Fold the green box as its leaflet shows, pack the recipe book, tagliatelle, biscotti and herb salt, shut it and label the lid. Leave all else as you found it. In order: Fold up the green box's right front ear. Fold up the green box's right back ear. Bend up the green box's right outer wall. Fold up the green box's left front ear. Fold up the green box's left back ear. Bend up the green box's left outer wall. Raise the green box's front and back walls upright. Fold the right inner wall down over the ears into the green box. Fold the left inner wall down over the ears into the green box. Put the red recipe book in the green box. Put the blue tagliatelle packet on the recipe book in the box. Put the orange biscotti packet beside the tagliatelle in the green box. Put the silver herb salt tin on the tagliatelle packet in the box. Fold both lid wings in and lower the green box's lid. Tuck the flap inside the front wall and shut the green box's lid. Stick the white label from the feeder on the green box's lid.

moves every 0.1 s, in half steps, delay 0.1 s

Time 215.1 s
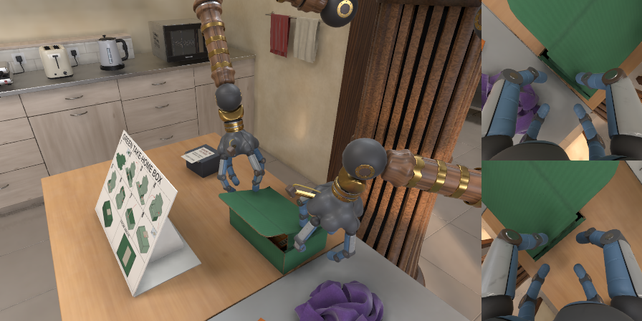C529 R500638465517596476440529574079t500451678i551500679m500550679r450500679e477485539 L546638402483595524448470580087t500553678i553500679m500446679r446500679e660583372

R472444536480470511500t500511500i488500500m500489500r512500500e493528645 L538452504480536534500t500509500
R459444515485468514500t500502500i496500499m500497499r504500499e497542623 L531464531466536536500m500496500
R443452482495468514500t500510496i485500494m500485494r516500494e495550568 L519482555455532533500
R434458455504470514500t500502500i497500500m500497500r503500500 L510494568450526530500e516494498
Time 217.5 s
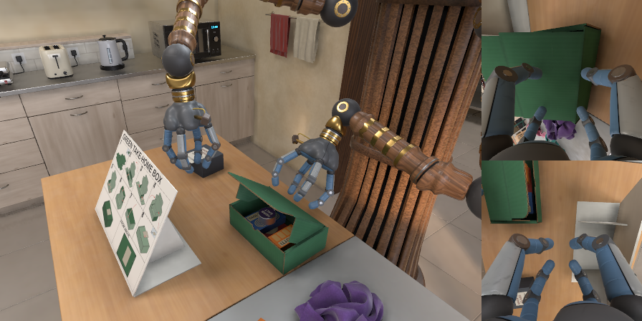C529 R462609447507599485402510516051t500465679i535500678m500536679r465500678e475492550 L537634444445574461501548588108t500564678i564500679m500436679r437500679e637600391

R565500417521500501500e516504374 L498528492491500513500
R569500409516500504500 L496520493494500510500
R571498409512500505500 L499508498
R569498411507500504500e531512392 Lr499500500
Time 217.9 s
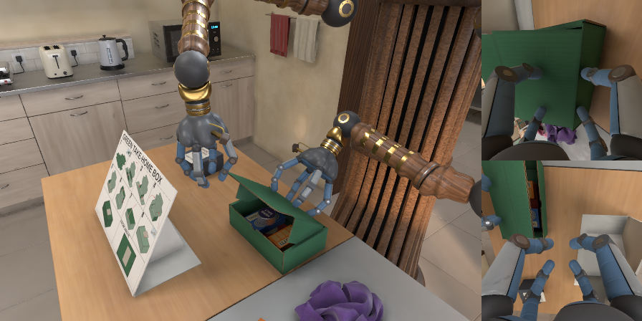C529 R477609429507600499402507516052t500465679i535500678m500536679r465500678e478492527 L536639443440567456497553585108t500564678i564500679m500436679r437500678e639600390

R566502420505498503500 L501498502
R560506437503498503500
R543514460502500499500
R524520483503500497500
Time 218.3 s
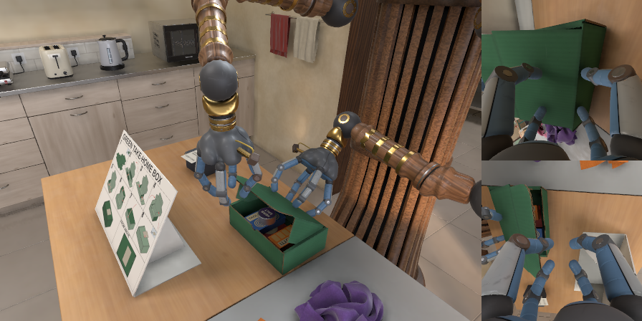C529 R490610413504600503401504516052t500465679i535500678m500536679r465500678e485495507 L536639443440567457497552585108t500564678i564500679m500436679r436500678e639600390

R509524495502500493500e505528480
R502526499504500491500e504534482
R498530501506500490500
R498532501506500492500r497497501
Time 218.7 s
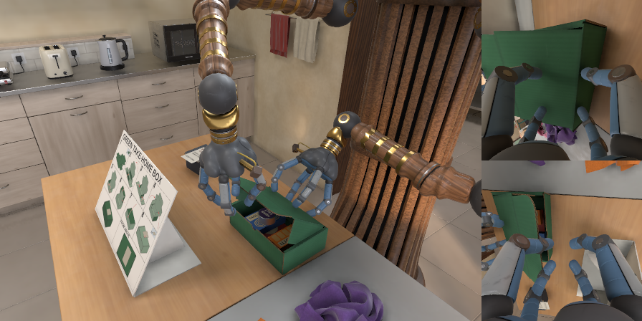C529 R492616411510599507402509516052t500465679i535500678m500536679r467502678e486500502 L536639443440567457497552585108t500564678i564500679m500436679r435500678e639600390

R502534501503500495500
R507536504501502496500t500499500r495495502 Lr502500501
R512540507 L499500498499500502500t500499501
R517544510t500497501r493493503 L498500499
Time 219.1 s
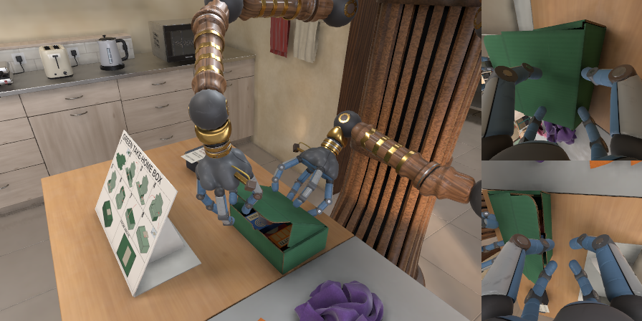C529 R491623411514598511402512517049t500467678i535500678m500536679r469506677e487510498 L537639444440568457498552585109t500565678i564500679m500436679r434501679e639600390

R525546516t500496502r492492503e498524501 Lt500497500i495500499m500505499r505499499
R530544521t500495502r491491503e497516505 Lt500494499i492500499m500509499r509498499e497494495
R523528517496500501500t500495502r491490503
R513508509t500495501r490490503
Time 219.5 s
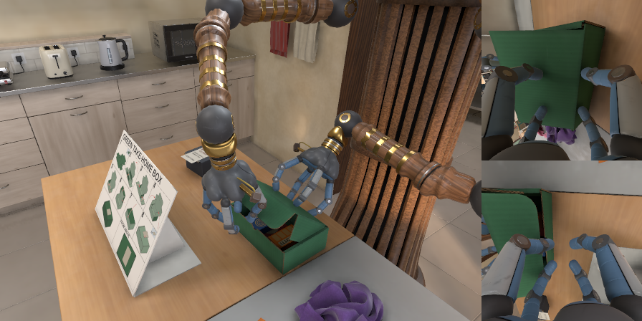C529 R494631413514598511402512516051t500465679i535500678m500536679r467502678e487513498 L536639444440567457498552585102t500563679i561500678m500441678r435501679e639599390

Rt500496501r491491503 Lt500494500i493500500r510499499
Rr491492502 Lt500496500i497500500m500501500r508499499
Lt500498500i499500500m500498500r505499499
R505504505t500501500 Lt500499500i501501501m500496501r503499500
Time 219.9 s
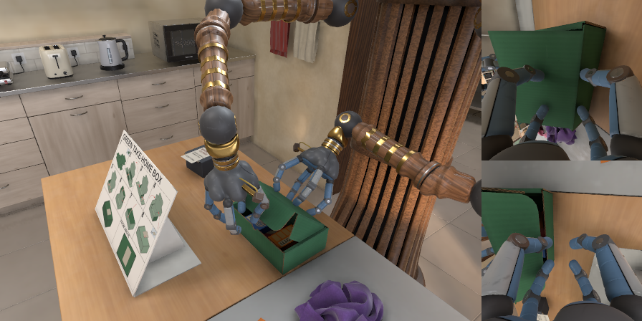C529 R495631413514598510402512516055t500461680i535500678m500536679r464498679e487512499 L536639444440567457497552585098t500561679i559499678m500444678r438501679e639599390

R511512510500502500500t500503499r493495501 L497502495500500500500t500500499i502501501r502499500
R517520516r494496501 L497502495500502500500m500496501r501499500
R522524519500502500500 L499502496t500501500i503500500m500496500
R524522519r495497502 Lm500496500r500499500
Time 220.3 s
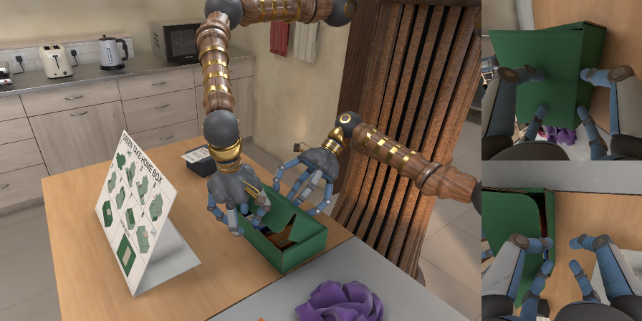C529 R497634415514598510402512517052t500464679i535500678m500536679r463497679e487514499 L536639443439567458498552585101t500562678i559500678m500442679r438501678e639599389

R524516519500502500500r496498502 L499502498499500498500
R521510517r497500501e499504502
R521508515e499498504 Li502500501
R518500512499500498500r497501500e499502502
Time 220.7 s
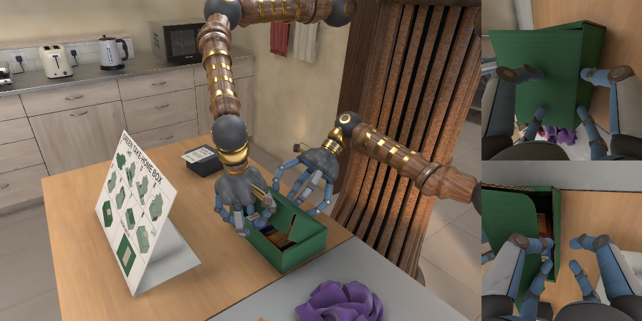C529 R501638418514598511402512518052t500464679i535500678m500536679r462497680e486514500 L536639443440567458498552585104t500563679i560500678m500439678r438501678e639599389

R513492509501500496500r497501501e499504502 Lm500499500r499499500
R508486508504502493500r497500501 L499500498499500498500
R506482509506502490500r497499501 L498502499501500498500
R503488505509500485500 L498502499501500496500t500501500i504500501m500497500r499499500
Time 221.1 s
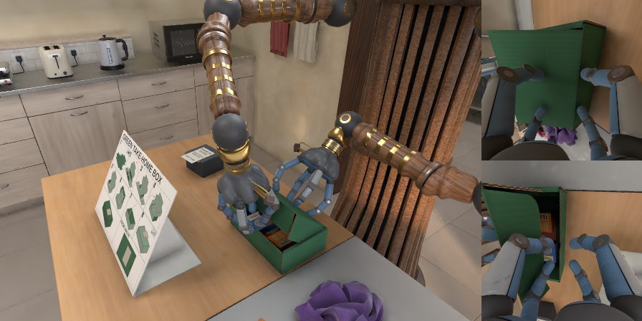C529 R503636420518598513403515518052t500464679i535500678m500536679r463501679e486514501 L536639443439568458499552585105t500563679i560500678m500438678r437501678e639598389

R501502502513500480500 L498504499502500493500i505500501
R500514500517500477500r497497500 L497504497506500492500i506500501m500497501
R500520500517500477500 L495504495506498490500i507501501
R500520500512502482500 L495506495505498488500i507501501
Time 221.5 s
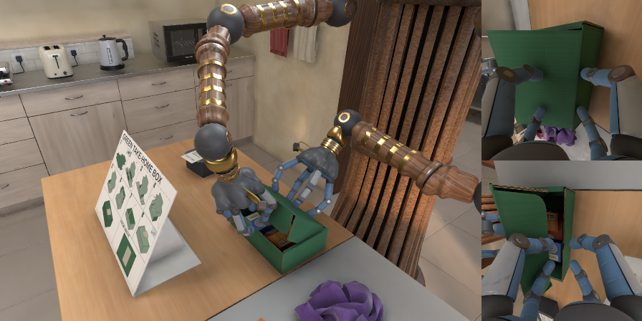C529 R503637420532592523406528520051t500465679i535500678m500536679r464501679e488522498 L536639443442571460501549587106t500563679i562499678m501437678r437500678e639599389

R498518501r497496501 L495504497508500490500m499497501
R498514501 L495504497506500490500i506501502
R498510499 L497504497506500490500
R498506499 L497506497507500488500i501501501m500497501
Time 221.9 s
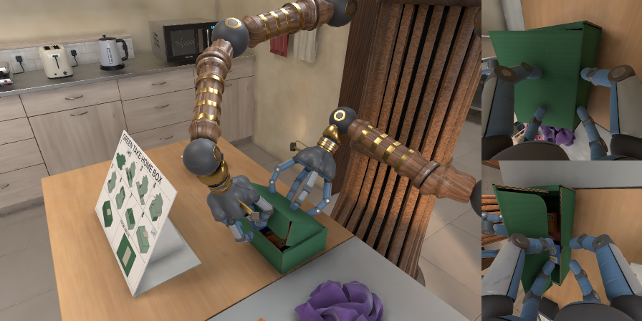C529 R502641419538589526408533522052t500464679i535500678m500536679r464501679e492531493 L535640443447577464504545589108t500563679i566499679m500436679r437500678e639599390

R498502499r497496501e509502485 L494506493510500483500
R496500499e509502487 L492508494511500480500i500502500e486500504
R496498499 L492510494510500483500i499501500e486500504
R500498500r495495501 L495508495509500487500e490500503
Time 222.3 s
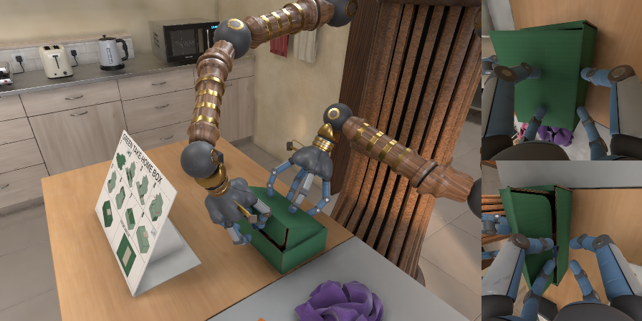C529 R501642418537589526408532522052t500464679i535500678m500536679r466501678e492531492 L534640442455584469508539592107t500564679i566500679m500437679r437500678e637600391

Li499501500
Rr494495502 L499508498i498501501
Rr494494502 Lm500496501
Rr493494502
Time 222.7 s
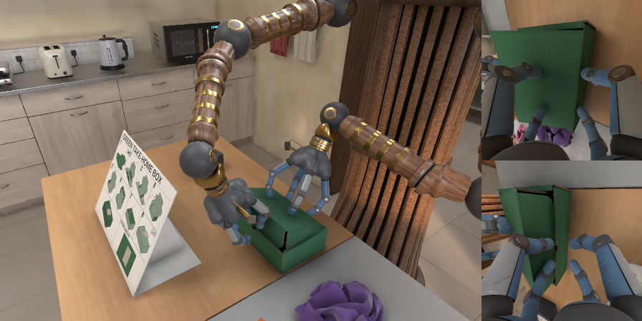C529 R500642418537589526408532522051t500465679i535500678m500536679r466501678e493532491 L534641442458586471509536593107t500564679i565500679m499437679r437500678e636600391

R494494502
R475486498499502502500r493494502 Li498500500
R459478511493502506500t500499501 L499510496505500488500m501496501
R454470539486504510500r500502500 L496512493514502476500i497500499
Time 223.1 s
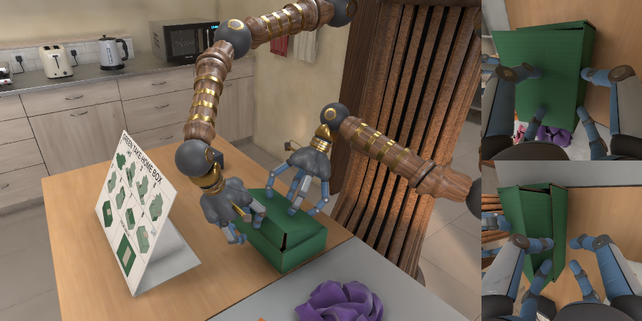C529 R495639418536590524407531521052t500464679i535500678m500536679r460495680e491530493 L534642441460587472510534593109t500564679i566501679m500435679r437500678e636600391

R457466565483504513500r503504499e441436598 L494514493522506465500
R457462580479504514500r504504498e442426615 L493514496523504463500i496500499e484496502
R457458586479506514500t500500499e450430625 L493514496523502463500m500499500e458492507
R461462595483504515500e463438624 L497510497516500475500i500500501
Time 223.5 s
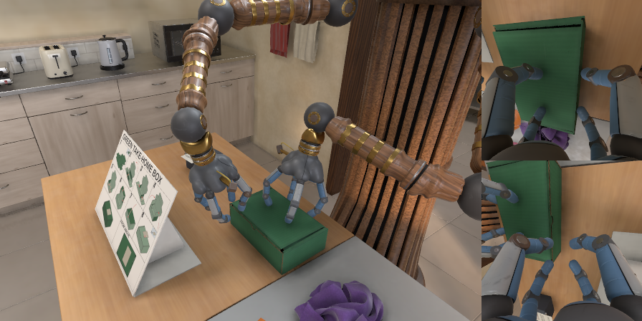C529 R486633431528596511405525520052t500464679i535500678m500536679r463499679e480518511 L533644440479597486518517597110t500564679i563500678m500434679r437500678e632599392

R470468599487502514500r501501500e475442610 L500502500i501500501
R483474598493500514500e487442592 L507484502499500502500i502500501m501501500
R489480600497498513500e495446582 L514460505494500508500
R492480603499498513500e500448577 L511440503496500507500m500502499e482466470
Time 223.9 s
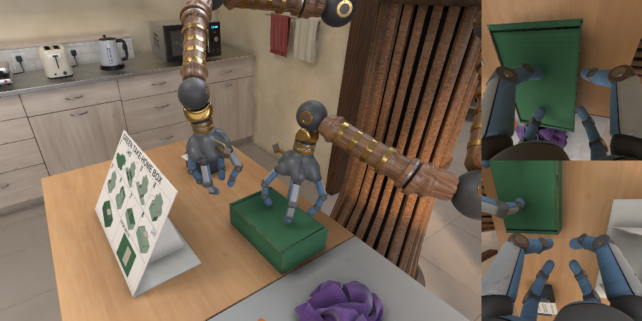C529 R479627452516599502403516519052t500464678i535500678m500536679r464500679e474502537 L533642441484598489519514597110t500564679i563500679m500434679r437500678e629598392

R493480605499498513500e502462586 L507436502m500502500e464440452
R492482603499498513500e502480595 L502458501e470450465
R492484602499500513500e506494600 L501484502
R493484591501500512500e508504593
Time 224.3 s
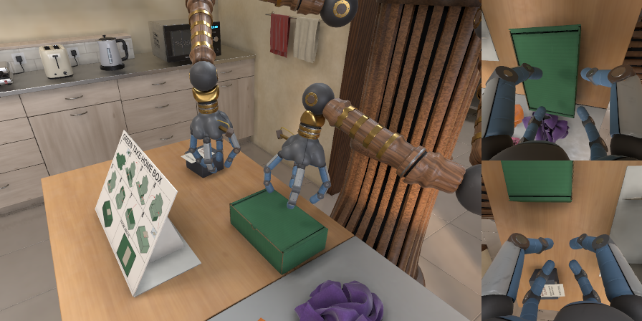C529 R475623478505600500402505518052t500464678i535500678m500536679r464500679e475492564 L534631441481598488519516597108t500564679i563500679m500436679r437500678e624589385

R497486573501498510500e511496565
R500492539 L503500497
R501496510
hold
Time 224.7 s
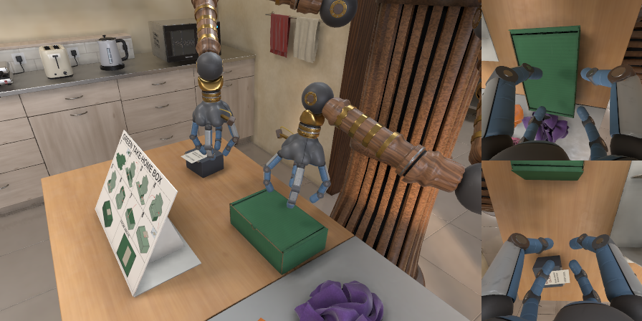C529 R474621489500600499402500517052t500464678i535500678m500536679r464500679e477490574 L534631441482598488519516597108t500564679i563500679m500436679r437500678e624589385

hold
Rt500509500i509500500m500502500r491500499
Rt500512501r488500502
Rt500513499i510500500r483500504
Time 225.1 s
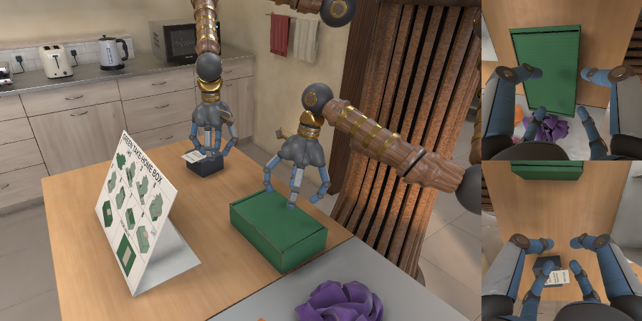C529 R474621488500600500402500517049t500468679i538500678m500536679r461500678e477490574 L534631441482598488519515597108t500564679i563500679m500436679r437500678e624589385

Rt500514498i507500500r483500503
Rt500516495r483500502
Rt500516495r483500502
Rt500517493r483500501
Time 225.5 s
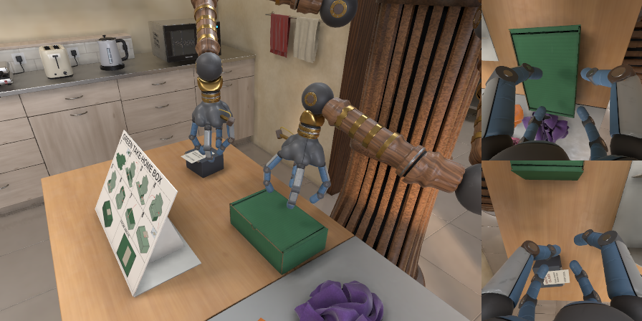C529 R474621489500600500402500517031t500487676i547500678m500537679r441500682e477490574 L534631441482598488519515597108t500564679i563500679m500436679r437500678e624589385

Rt500517492r483500500
Rt500516491r483500499
Rt500511493r483500498
Rr483500498
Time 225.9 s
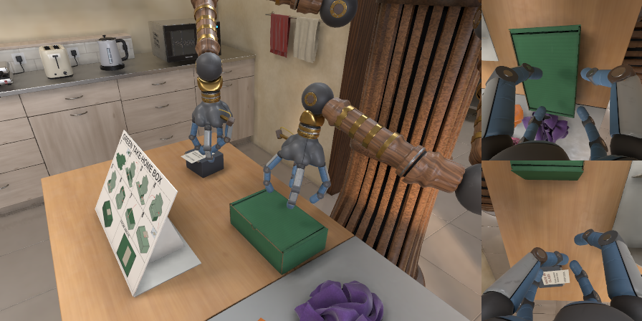C529 R474621489500600500402500517010t500507666i547500678m500537679r420500683e476490574 L534631441482598488519515597108t500564679i563500679m500436679r437500678e624589385

Rt500503496r483500497
Rr483500496
Rt500501497r483500495
Rt500501497r483500494
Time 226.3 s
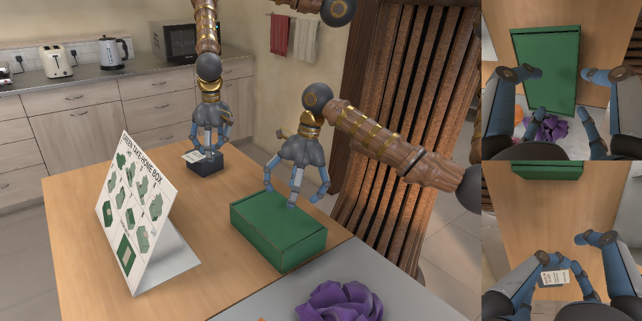C529 R474621489500600500402500517006t500512661i547500678m500537679r398500678e476490574 L534631441482598488519515597108t500564679i563500679m500436679r437500678e624589385

R504496499t500502497r483500494
Rt500502497r483500493
R504498499r486500493
Rr488500494
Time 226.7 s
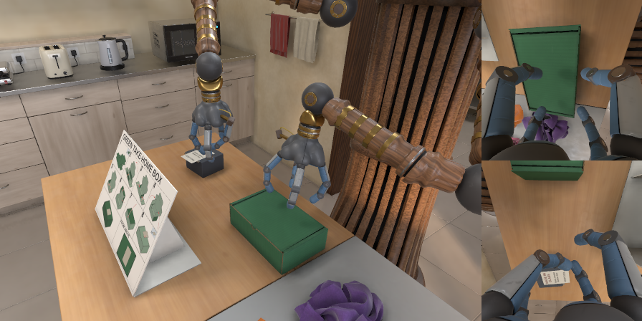C529 R474621488500600500402500517004t500514658i547500678m500537679r380500672e477490574 L534631441482598488519515597108t500564679i563500679m500436679r437500678e624589385

Rr492500496
R487502512502496493500t500499501r494500498 L511498489502500501500t500495500i495500500m500505500r504500500e512486482
R458510530505490480500r496500498 L525496471505500503500e536468455
R436516546504484470500t500499501r498500499 L534496458507500504500i495500500m500505500r504500500e560476455
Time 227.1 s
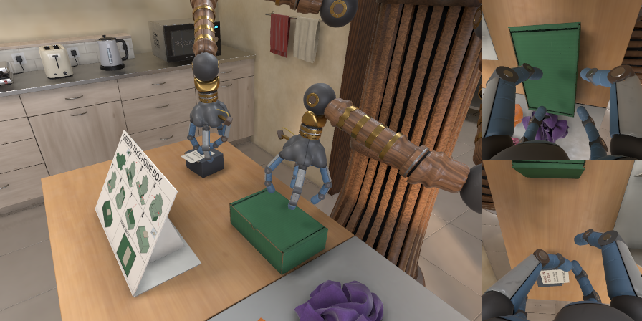C529 R472621490505600501401504515004t500514657i547500678m500537679r369500667e476491575 L536631439481598489519515597104t500561679i562500679m500438679r438500678e625588383

R425518553502482462500t500499501 L536498455509502504500t500495500i495500500m500505500r504500500e572494468
R424520555504482460500t500499502 L534498458509502504500i495500500m500505500r504500500e571502479
R429520552503482464500 L531498461507500504500t500495500i495500500m500505500r504500500e564500483
R434518547501484467500t500501498 L530498463505500505500t500495500i495500500m500505500r504500500
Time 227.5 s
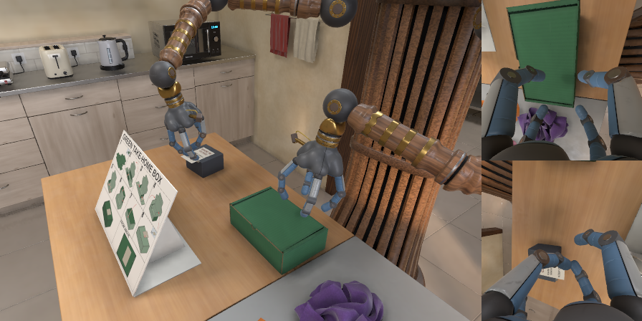C529 R455626502533594506405532502006t500512659i547500678m500538679r368500666e475506579 L543631430477597495519509598093t500556679i556500679m500444679r443500678e640585376

R440516541501486471500t500502497 L529498468505500503500i495500500m500505500r504500500
R452514536500488475500t500502497 L524498473504500501500t500496500i495500500m500505500r504500500
R459512532501490479500 L521498476504500501500t500496500i495500500m500505500r504500500
R460510529501490481500 L519498478505500503500t500496500i495500500m500505500r504500500
